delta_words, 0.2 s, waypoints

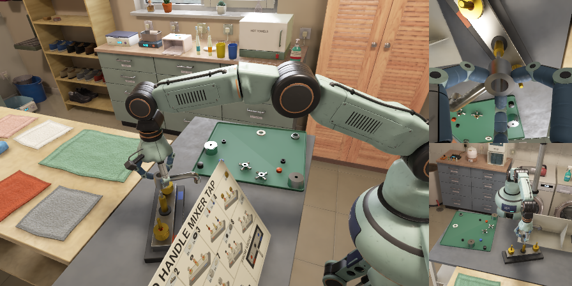R -184 557 605, 0 100 -1, -49 0 87, 31, tips 0 -24 132, 20 12 132, -19 12 133. Base. Camera 738, -3 59 81, 100 5 0

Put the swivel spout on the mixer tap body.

R left 5 down 6 near 13 ccw 3 close 15t500518488i476486481m524486479
